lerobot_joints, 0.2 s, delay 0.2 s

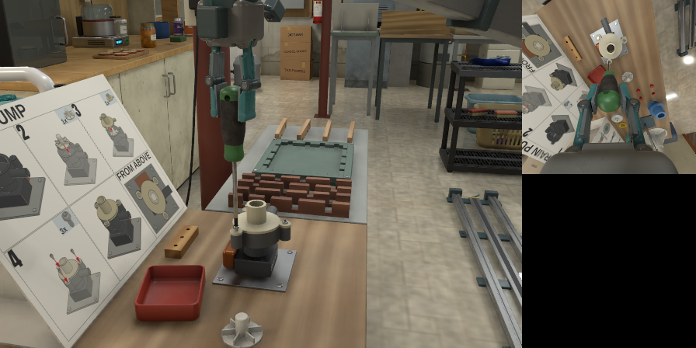R joints -28 105 238 238 0 -105 -40, 849 420 264, 0 1 -100, -93 38 0, 32. Torso joints 514. Base. Camera 678 1035 407, 20 -92 -35, -98 -21 0
{"j1.pos": -27.6, "j2.pos": 105.3, "j3.pos": 237.9, "j4.pos": 237.9, "j5.pos": 0.3, "j6.pos": -105.1, "j7.pos": -40.1, "grip.pos": 34, "t1.pos": 514.4, "forward.pos": 0.0, "left.pos": 0.0, "turn_left.pos": 0.0}

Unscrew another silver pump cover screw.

{"j1.pos": -27.8, "j2.pos": 105.2, "j3.pos": 238.6, "j4.pos": 238.5, "j5.pos": 0.1, "j6.pos": -105.2, "j7.pos": -104.5, "grip.pos": 0, "t1.pos": 514.2, "forward.pos": 0.0, "left.pos": -0.2, "turn_left.pos": 0.0}
